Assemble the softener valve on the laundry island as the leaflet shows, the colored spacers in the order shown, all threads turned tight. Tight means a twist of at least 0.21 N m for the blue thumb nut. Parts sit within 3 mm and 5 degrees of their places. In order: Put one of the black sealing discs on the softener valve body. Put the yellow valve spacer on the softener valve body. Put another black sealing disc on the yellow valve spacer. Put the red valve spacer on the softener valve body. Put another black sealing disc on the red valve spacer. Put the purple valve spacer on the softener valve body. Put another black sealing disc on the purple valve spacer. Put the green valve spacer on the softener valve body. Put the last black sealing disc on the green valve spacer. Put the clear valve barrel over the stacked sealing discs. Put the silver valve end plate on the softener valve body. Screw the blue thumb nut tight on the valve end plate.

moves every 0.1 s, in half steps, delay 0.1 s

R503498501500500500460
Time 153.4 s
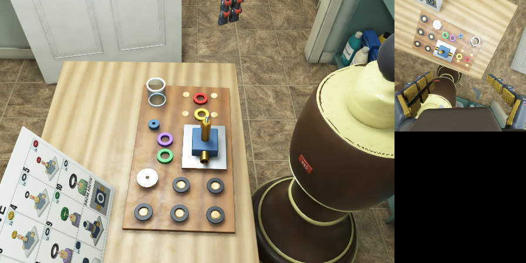C553 R510613425499600500458499591131e614525413

R504506483500506500460
R507522458500516500460
R510538430500524500500
R511550413500530500500
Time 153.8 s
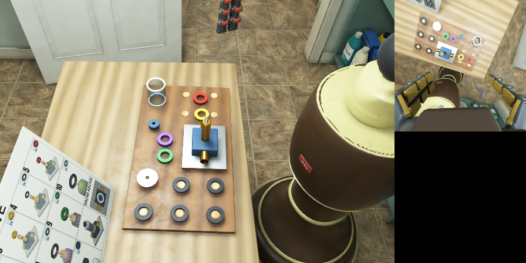C553 R511617420499600501465499594131e614525413

R512554403498534501460
R514556402498536501460
R512556403498534501460
R511556404498534501460
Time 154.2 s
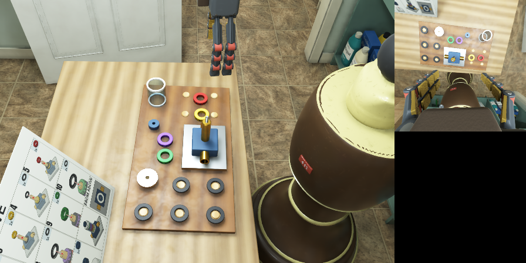C553 R513629399499600501490498599104e612526410

R510560407497536499463
R511564408497536499500
R511572415498538501500
R509578424497540502500
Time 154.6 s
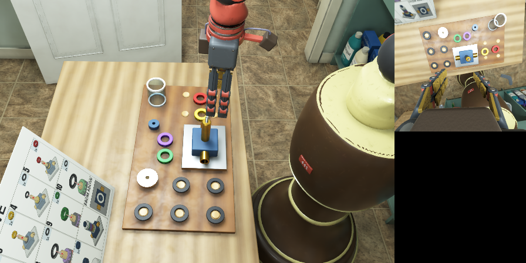C553 R515643379500600502516498599067e606528405

R509588435497540502500
R507596446497540502500
R505602459497540499500
R504606472497540499500
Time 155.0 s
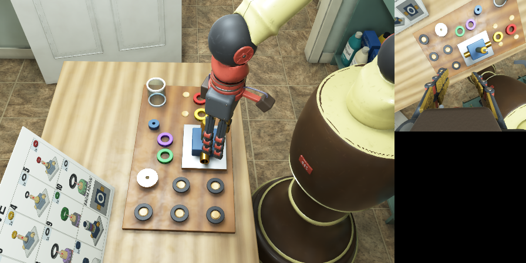C553 R516663365500600501545499590062e597532398

R502594485498534501500
R503574493497524502500
R503542501497514502500
R503516505
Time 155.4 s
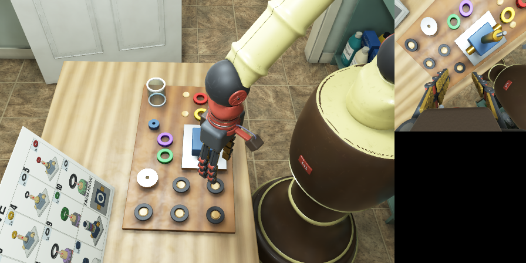C553 R516681362501600500563499578062e586538392

R500500504499502503500
hold
R501498502500500500500
hold
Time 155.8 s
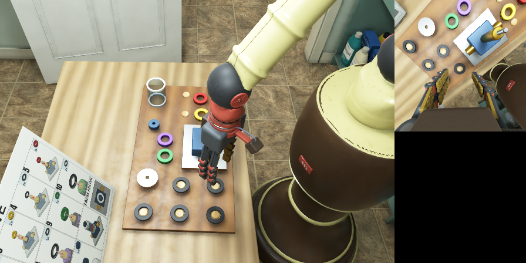C553 R516682362500600500564500577062e585539392

R501510502
R502528499
R503544498
R502552496
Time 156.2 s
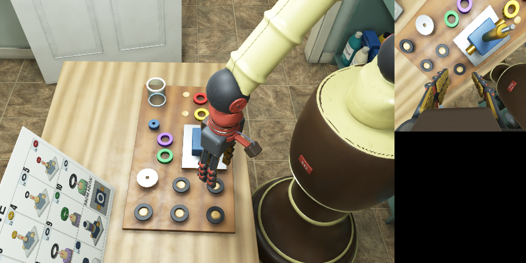C553 R517687361500600500564500577062e583540391

R502552499
R503546501
R503536501
R503530501498500501473
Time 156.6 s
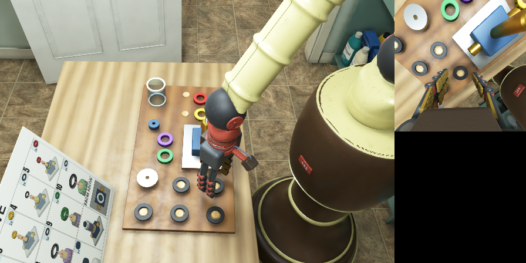C553 R517698361500600500564500577062e576545388

R502522503
R499510503
R501502502
hold
